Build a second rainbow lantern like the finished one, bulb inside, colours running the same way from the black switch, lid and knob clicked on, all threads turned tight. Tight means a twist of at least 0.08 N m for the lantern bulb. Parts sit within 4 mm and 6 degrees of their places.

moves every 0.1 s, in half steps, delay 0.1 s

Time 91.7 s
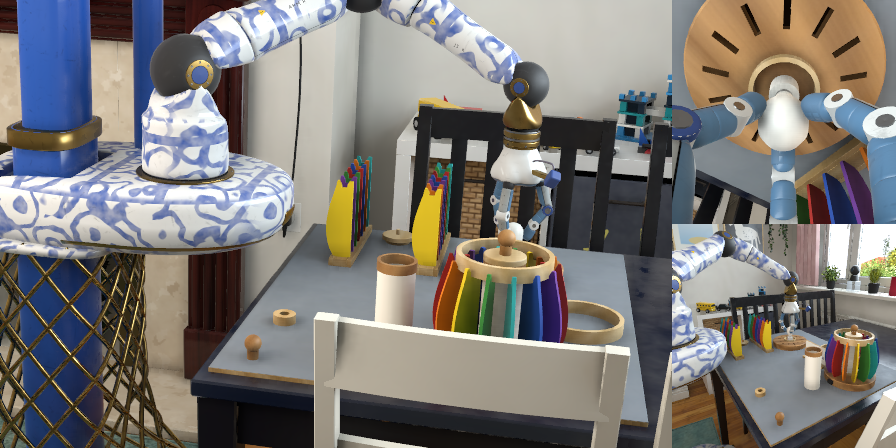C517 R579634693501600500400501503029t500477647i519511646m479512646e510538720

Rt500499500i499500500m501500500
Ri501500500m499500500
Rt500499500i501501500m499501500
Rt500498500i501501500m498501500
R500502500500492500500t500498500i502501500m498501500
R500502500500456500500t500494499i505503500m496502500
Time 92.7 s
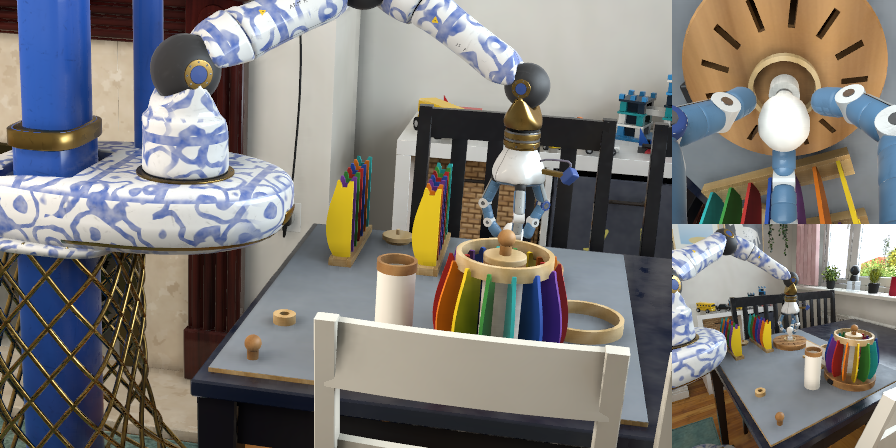C517 R579635694500600500417500445043t500470646i525515646m475515646e511536718

R498500498500388498500
R500500500500390498500
R500502500500390500500
R500502500498390498500e500486478
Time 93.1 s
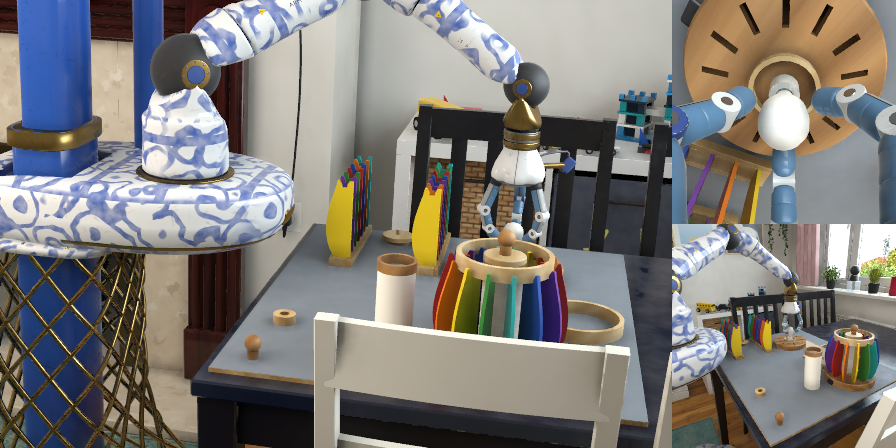C517 R579635693500600500483500401044t500470647i526515646m474515646e511532712

R500502500500390498500
R500500500500390498500
R500500500500392500500
R500502500500390500500
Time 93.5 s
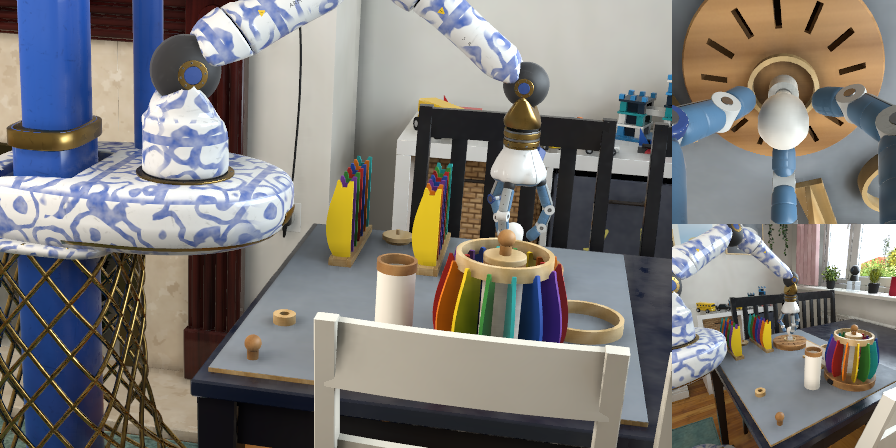C517 R579635693501600500559500420044t500470647i526515646m474515646e511529706

R500502500500390500500
R500502500500390498500
R500502500500392498500
R500502500500390500500
